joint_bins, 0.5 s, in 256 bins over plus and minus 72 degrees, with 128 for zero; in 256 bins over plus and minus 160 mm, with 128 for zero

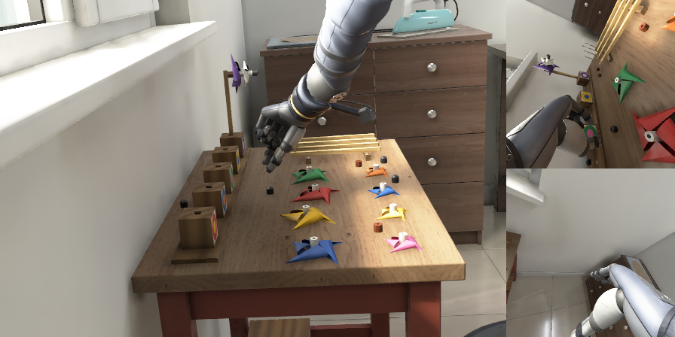R joints 76 49 -50 113 61 -99 50, 544 -226 389, 0 0 -100, 100 0 0, 96, tips 15 -12 123, 21 106 124, 4 106 125, -13 107 122, -28 104 102. L joints 43 80 -87 114 -12 -28 53, 470 379 64, 40 34 -85, -76 64 -10, 10, tips 15 -29 125, 15 -65 126, 6 -44 74, -10 -40 66, -22 -39 59. Torso joints 689. Base. Camera -263 1243 393, 64 -71 -29, -76 -65 -8

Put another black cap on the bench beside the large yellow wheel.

128 128 128 128 128 128 128 255 128 128 128 128 128 128 128 128 128 128 128 128 128 128 128 128 130 128 135 132 117 127 26 128 128 128 128 128 128 128 128 128 128 128 128 128 128 128 128 128 128 128
